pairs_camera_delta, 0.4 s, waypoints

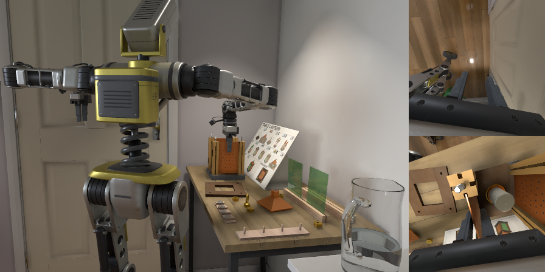R 119 66 1424, -2 99 14, -13 -15 98, 16. L -585 -82 1383, -2 99 15, 13 -14 98, 39. Base. Camera 1199, 2 -99 -14

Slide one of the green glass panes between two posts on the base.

R: position x=+6 y=-57 z=-14 rotation rx=+0.0 ry=+1.4 rz=+0.2 | L: position x=+0 y=+0 z=+0 | base forward=+0 left=+0 turn_left=+0.0
